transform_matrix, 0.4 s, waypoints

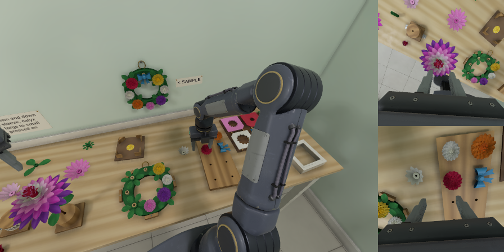R 432 -310 106, 0 1 -100, -31 -95 -1, 66. L 447 267 343, 0 0 -100, 20 -98 0, 36. Base. Camera 44 -38 722, 62 -33 -72, -47 -88 0
right matrix: 0.952 -0.308 -0.001 0.432 -0.308 -0.952 0.009 -0.310 -0.004 -0.008 -1.000 0.106; gripper: 0.066
left matrix: 0.980 0.198 -0.004 0.447 0.198 -0.980 -0.002 0.267 -0.005 0.002 -1.000 0.343; gripper: 0.036
base: 0.000 0.000 0.000

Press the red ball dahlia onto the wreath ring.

right matrix: 0.964 -0.266 0.001 0.451 -0.266 -0.964 0.007 -0.354 -0.001 -0.007 -1.000 0.086
left matrix: 0.980 0.198 -0.004 0.447 0.198 -0.980 -0.003 0.267 -0.005 0.002 -1.000 0.343
